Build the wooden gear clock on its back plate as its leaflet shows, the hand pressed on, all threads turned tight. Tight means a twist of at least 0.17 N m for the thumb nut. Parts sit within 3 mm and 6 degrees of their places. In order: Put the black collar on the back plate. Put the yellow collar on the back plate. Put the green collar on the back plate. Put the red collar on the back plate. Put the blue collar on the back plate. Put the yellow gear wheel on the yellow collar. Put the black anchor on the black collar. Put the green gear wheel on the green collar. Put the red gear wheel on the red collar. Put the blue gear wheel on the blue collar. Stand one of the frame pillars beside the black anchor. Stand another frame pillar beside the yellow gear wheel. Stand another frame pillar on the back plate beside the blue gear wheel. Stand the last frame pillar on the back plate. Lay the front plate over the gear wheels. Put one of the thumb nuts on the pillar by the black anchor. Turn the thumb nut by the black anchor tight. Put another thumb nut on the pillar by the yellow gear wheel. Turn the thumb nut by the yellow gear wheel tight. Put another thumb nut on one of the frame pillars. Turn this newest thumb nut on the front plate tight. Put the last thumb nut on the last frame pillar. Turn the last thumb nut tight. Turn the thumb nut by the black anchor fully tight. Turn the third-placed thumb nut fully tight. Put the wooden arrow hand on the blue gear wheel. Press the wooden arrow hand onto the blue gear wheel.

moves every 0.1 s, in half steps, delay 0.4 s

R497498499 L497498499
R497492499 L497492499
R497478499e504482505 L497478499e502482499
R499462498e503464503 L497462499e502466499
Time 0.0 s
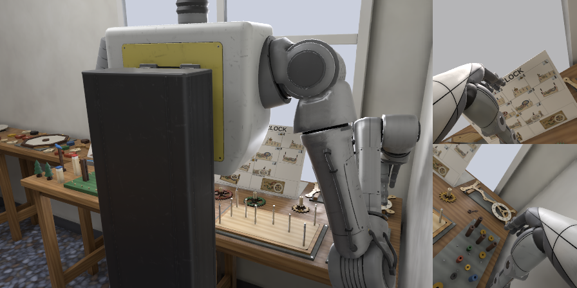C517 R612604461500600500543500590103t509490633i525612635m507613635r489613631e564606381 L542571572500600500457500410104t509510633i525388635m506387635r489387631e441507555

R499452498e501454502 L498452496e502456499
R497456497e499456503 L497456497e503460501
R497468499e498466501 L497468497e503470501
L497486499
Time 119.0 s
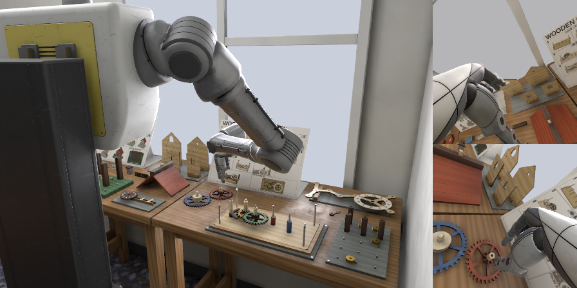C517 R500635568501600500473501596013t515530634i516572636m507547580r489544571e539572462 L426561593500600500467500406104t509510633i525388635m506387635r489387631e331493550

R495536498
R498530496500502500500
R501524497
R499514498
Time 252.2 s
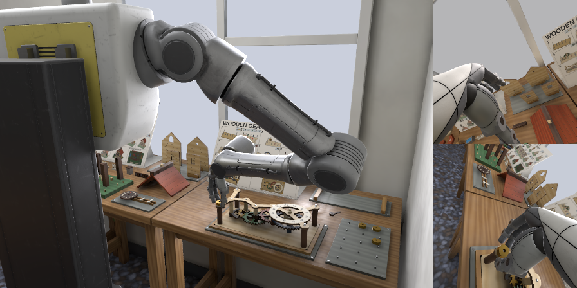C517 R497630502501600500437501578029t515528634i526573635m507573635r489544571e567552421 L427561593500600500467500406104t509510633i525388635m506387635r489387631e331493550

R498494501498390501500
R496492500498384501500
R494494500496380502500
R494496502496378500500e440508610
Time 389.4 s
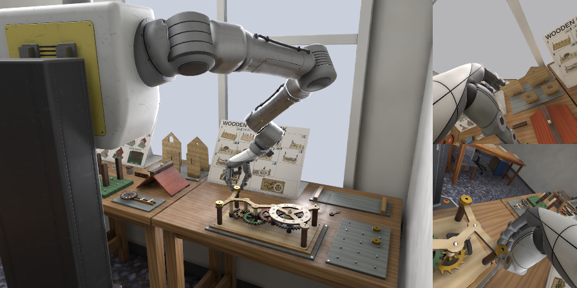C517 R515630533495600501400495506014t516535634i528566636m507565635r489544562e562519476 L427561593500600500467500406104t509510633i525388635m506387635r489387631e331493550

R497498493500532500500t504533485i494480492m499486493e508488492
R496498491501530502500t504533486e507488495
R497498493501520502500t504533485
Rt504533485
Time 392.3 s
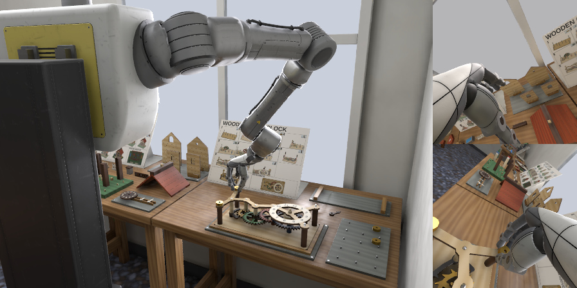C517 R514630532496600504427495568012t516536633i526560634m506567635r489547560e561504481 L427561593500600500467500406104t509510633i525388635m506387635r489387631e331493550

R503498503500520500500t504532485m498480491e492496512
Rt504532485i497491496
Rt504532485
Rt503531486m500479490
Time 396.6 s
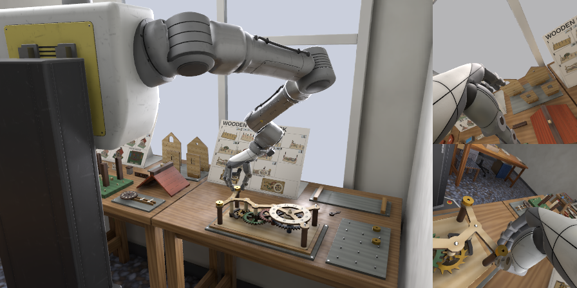C517 R515630533494600500400494503017t516532634i525566635m507565635r489544570e562520476 L427561593500600500467500406104t509510633i525388635m506387635r489387631e331493550

Rt505542479i497478490m499478488r500500497
Rt505544477i496477490m499477487r500501497
Rt505543477r500501497
Rt505543477r500501497
Rt505543477
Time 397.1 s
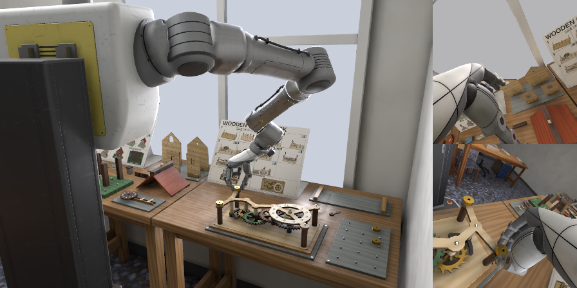C517 R515630533494600500400494502015t516534634i527565635m507565635r489544566e562521476 L427561593500600500467500406104t509510633i525388635m506387635r489387631e331493550

R498498496500508500500t505543478r500501498
R498498494500518500500t505543478
R498498494500526500500t505543477r500502499e508490492
R498498494500528500500t505543477
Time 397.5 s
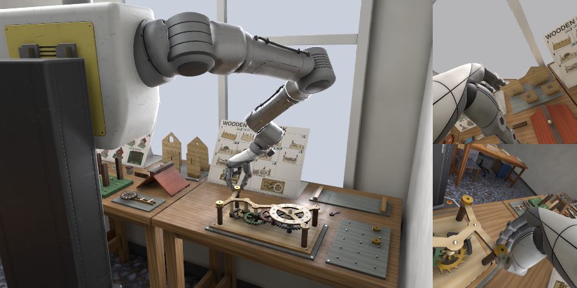C517 R515630533494600500400494502014t516534634i528565635m508565635r489545562e562521476 L427561593500600500467500406104t509510633i525388635m506387635r489387631e331493550

R498498494500522500500t505543477
Rt506543477
R498498494t506543477m497476487
Rt506543477
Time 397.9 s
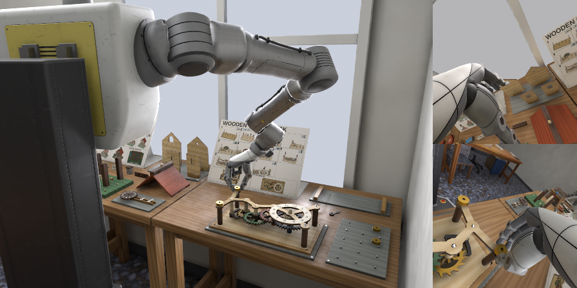C517 R515630533494600501401494514014t516534634i528564635m508565635r489546560e564518474 L427561593500600500467500406104t509510633i525388635m506387635r489387631e331493550

Rt506543477m497476486
R497498493500508500500t506543477
R497498493500518500500t506543477
R497498493498526501500t506543477
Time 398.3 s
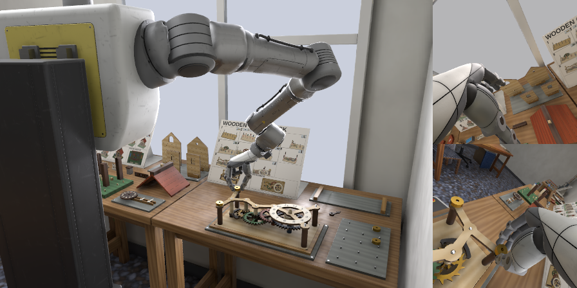C517 R515630533494600501402494521014t516534634i528564635m509565636r489547560e564518474 L427561593500600500467500406104t509510633i525388635m506387635r489387631e331493550

R496498495497528499500t506543477
R497498497499522498500t506543477m497475486
Rt506543477
R499498498500504500500t506543477m497475485
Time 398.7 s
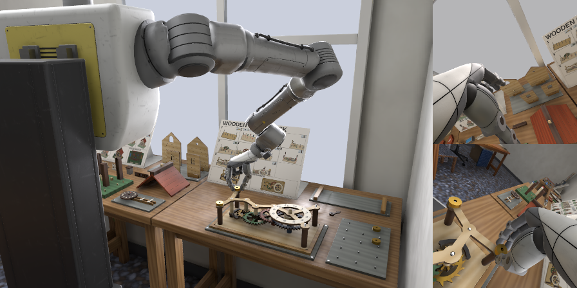C517 R515630533494600502404494528014t516534634i528564635m508565636r489547560e565516473 L427561593500600500467500406104t509510633i525388635m506387635r489387631e331493550

R499498498t506543477
Rt506543477m498474485
R499498498500508500500t506543477
R499498498500518500500t506543478e492484516
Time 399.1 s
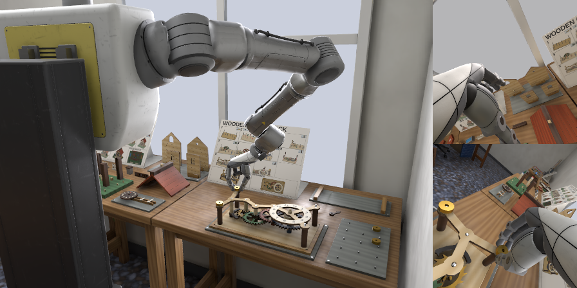C517 R515630532494600502408494539013t516535634i528562635m507566636r489547560e565514473 L427561593500600500467500406104t509510633i525388635m507387635r489387631e331493550

R499498498499524498500t506543478
R497498499499528498500t506543478
R497498499499522498500t506543477i494481491
R499498498500512500500t506543477
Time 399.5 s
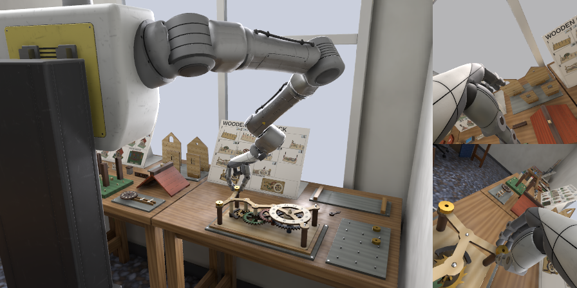C517 R515630532494600503410494542013t516535633i528562635m507566636r489547560e565513473 L427561593500600500467500406104t509510633i525388635m506387635r489387631e331493550

Rt506543477i495482491m498473484
R500498500t506543477
Rt506543477
R498498501500504500500t506543477
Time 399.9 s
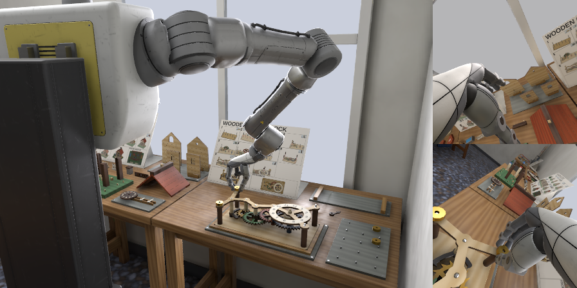C517 R514630532495600503417494556013t516534634i526562635m507566636r489547560e564509476 L427561593500600500467500406104t509510633i525388635m506387635r489387631e331493550

R498498501500512500500t506542478
R498498501499522498500t506542478
R498498501499528498500t506542478i494481491
R498498501500528500500t506542478
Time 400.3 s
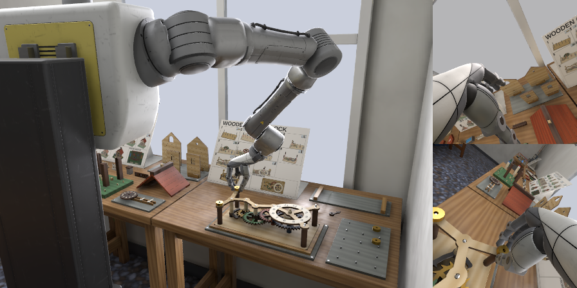C517 R515630532495600503417494556012t516535633i527562634m505566636r489547560e564509476 L427561593500600500467500406104t509510633i525388635m506387635r489387631e331493550

R499498503500518500500t506542477
Rt505541479i498484493m500472483
Rt505540479
Rt504540479
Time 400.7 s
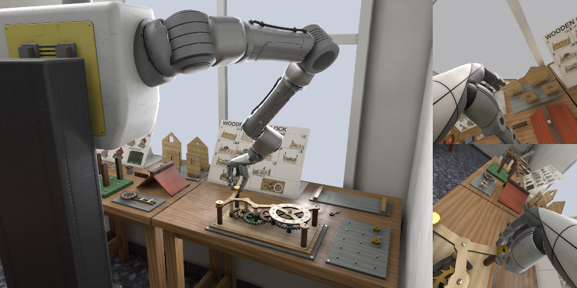C517 R514630532495600504428494569011t516536633i524561634m504566636r489547560e561505480 L427561593500600500467500406104t509510633i525388635m506387635r489387631e331493550

Rt504540478
Rt503537482i496487494m498473485
Rt501518494i498494498m499487494
Rt500499500i501500500m499500500
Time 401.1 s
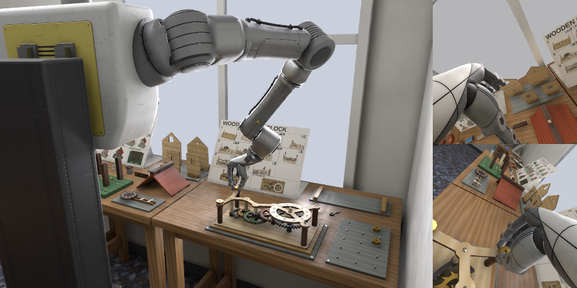C517 R514630532495600504430494571010t516536633i526559634m507567636r489547560e561504481 L427561593500600500467500406104t509510633i525388635m506387635r489387631e331493550

Ri501500500m499500500
R503498503i500501500m501501500
Rt500501500m501501500
Rt500500499i499502499m500502499
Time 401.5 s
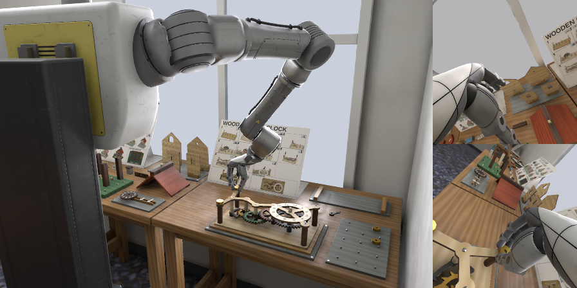C517 R514630532496600504430494571012t516535633i526560634m506567636r489547560e560504481 L426561593500600500467500406104t509510633i525388635m506387635r489387631e331493550

Rt500497499i500506499m500505499r500499502
Rt499493500i500512500m500508499r500498505
Rt499492501i500514501m500506500r500499506
Rt499495501i498510501r500499506
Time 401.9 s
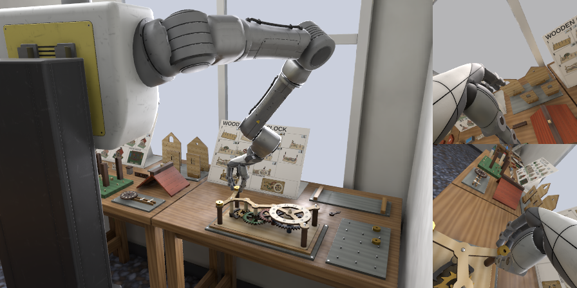C517 R514630532496600503430494571018t516532633i527563634m506570636r489547560e561504481 L427561593500600500467500406104t509510633i525388635m506387635r489387631e331493550

Rt500499501i498503501r500499505
Rr500498504
Rr500499503
Ri500499500
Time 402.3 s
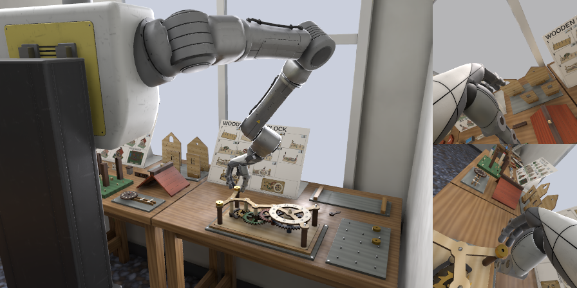C517 R515630533496600504430494571036t514525634i527577635m506576635r489545566e561504481 L427561593500600500467500406104t509510633i525388635m506387635r489387631e331493550

Rr500500501
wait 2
R498480496
R501456497500502500500
R526448489500510500500
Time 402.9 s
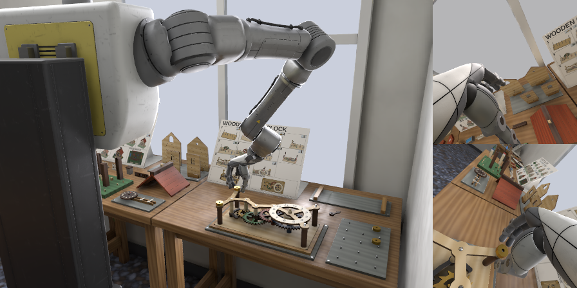C517 R515630533496600504430494571034t514525634i525576635m506576635r489544571e561504481 L427561593500600500467500406104t509510633i525388635m507387635r489387631e331493550

R558458474497520499500
R590476460497530499500
R609488455497534499500
R618498451497538497500
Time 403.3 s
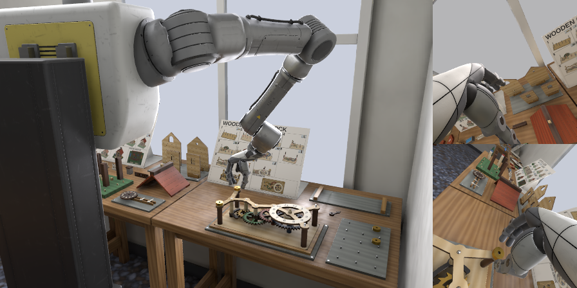C517 R516624532496600504432494573034t514525634i525576635m506576635r489544571e562498480 L427561593500600500467500406104t509510633i525388635m506387635r489387631e331493550

R619500453497538497500
R617500453497538497500
R617498453495538498500
R616498452497538497500
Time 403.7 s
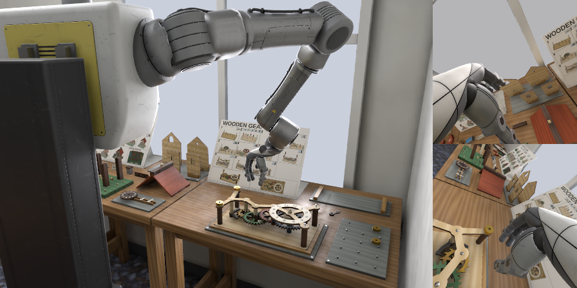C517 R537621524498600503450496587034t514525634i525576635m506576635r489544571e569493467 L427561593500600500467500406104t509510633i525388635m506387635r489387631e331493550

R617498453497538497500
R616498452497538499500
R614498452499538498500
R616498452499540498500
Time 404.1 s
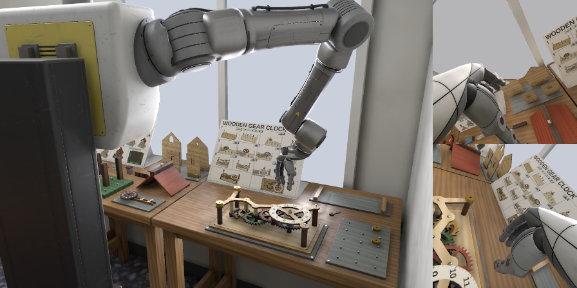C517 R565621513499600500478499598034t514525634i525576635m506576635r489544571e574491453 L427561593500600500467500406104t509510633i525388635m506387635r489387631e331493550

R615498454500538500500
R617498453500538500500
R616498452501538497500
R616496452501538497500
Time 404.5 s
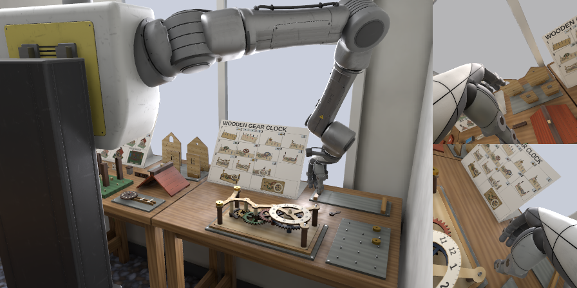C517 R589621504499600499506501600034t514525634i525576635m506576635r489544571e577492442 L427561593500600500467500406104t509510633i525388635m506387635r489387631e331493550

R613498453501538497500
R596514460499542498500
R571536473499546498500
R540548486499542498500
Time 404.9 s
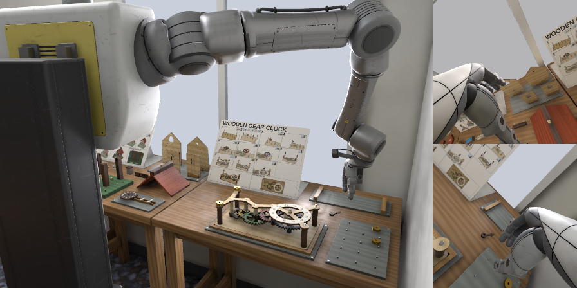C517 R610621496499600500529501596034t514525634i525576635m506576635r489544571e578496434 L427561593500600500467500406104t509510633i525388635m506387635r489387631e331493550

R516548496499534498500
R500532500499522498500
R494514500
hold
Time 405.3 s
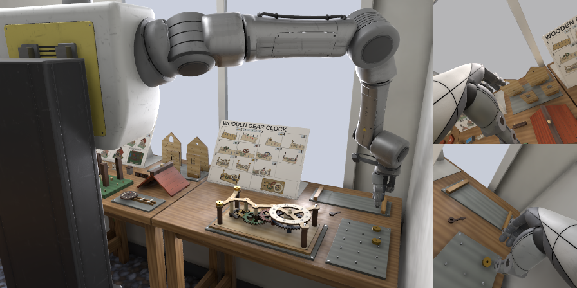C517 R627627489498600500556501583034t514525634i525576635m506576635r489544571e578502439 L427561593500600500467500406104t509510633i525388635m506387635r489387631e331493550

hold
hold
hold
R496498502
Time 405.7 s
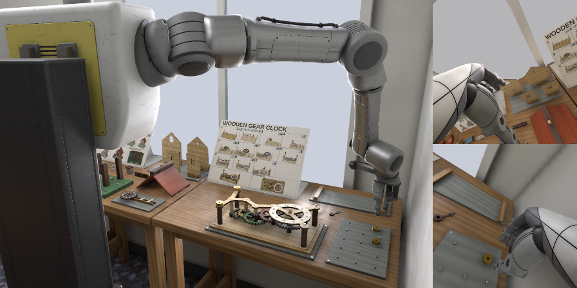C517 R627631489499600500564501577034t514525634i525576635m506576635r489544571e577505445 L427561593500600500467500406104t509510633i525388635m506387635r489387631e331493550

R496496502
R496496502
hold
hold
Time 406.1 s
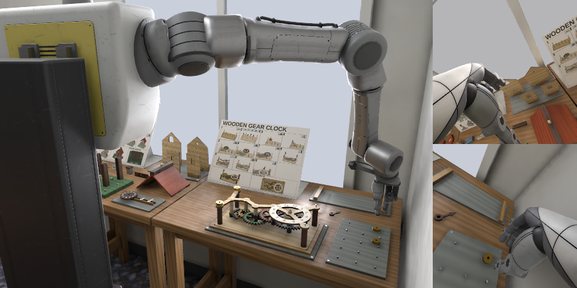C517 R627632489499600500564501577034t514525634i525576635m506576635r489544571e577505445 L427561593500600500467500406104t509510633i525388635m506387635r489387631e331493550

R497518499501500497500
R497540499
R497556499
R497554499
R497546499
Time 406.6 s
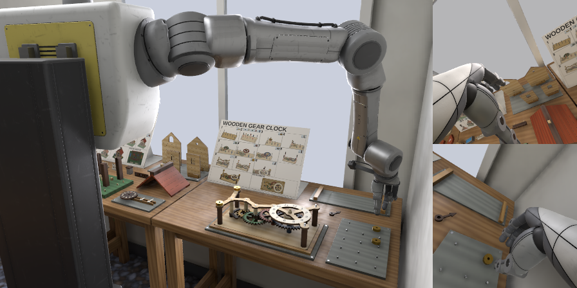C517 R627632490499600500564501577034t514525634i525576635m506576635r489544571e577506446 L427561593500600500467500406104t509510633i525388635m507387635r489387631e331493550

R497536499
R497526499501500497500
R497520499
R497512499
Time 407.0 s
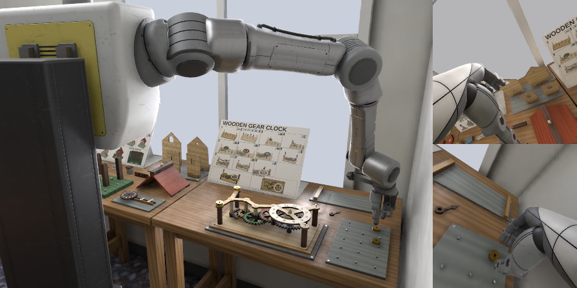C517 R627644490500600500564501577034t514525634i525576635m506576635r489544571e575518446 L427561593500600500467500406104t509510633i525388635m507387635r489387631e331493550

hold
hold
hold
hold
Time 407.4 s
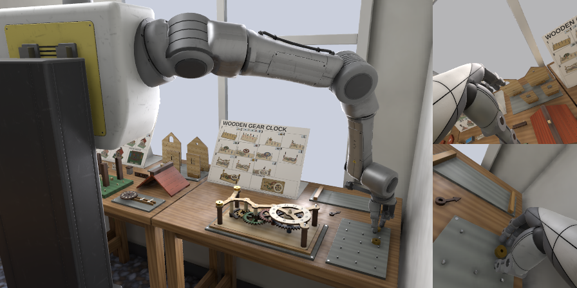C517 R627649490500600500564500577034t514525634i525576635m506576635r489544571e574523446 L427561593500600500467500406104t509510633i525388635m506387635r489387631e331493550

Rt500502500i500499500m500498500
Rt501506500i500496500m500495500
Rm500495500
Rt501505500i500496500m500495500
Rt501505500i500496500m500495500
Ri500496500m500495500
Rt501505500i500496500m500495500
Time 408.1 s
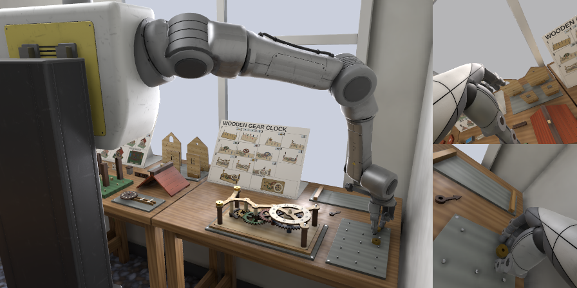C517 R627649490501600500564500577029t515528634i525574635m506573636r489544571e574523446 L427561593500600500467500406104t509510633i525388635m507387635r489387631e331493550

Rt500501500i500496500m500499500
Rt500502499i500499500m500498499
Rt501509497i500497499m500496498r500500499
Rt502516495i499495498m500493497r500500497
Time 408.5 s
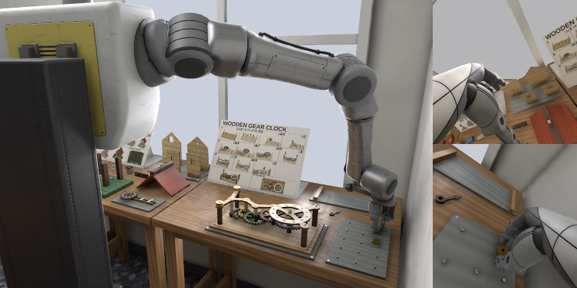C517 R627649490501600500564500577019t516533635i525569635m506568636r489544571e574523446 L427561593500600500467500406104t509510633i525388635m506387635r489387631e331493550

Rt502519494i499493497m500491496
R497494499t501517495i499492498r500500497
R497484499t501516495r500500497
R497472499t501515495r500500497
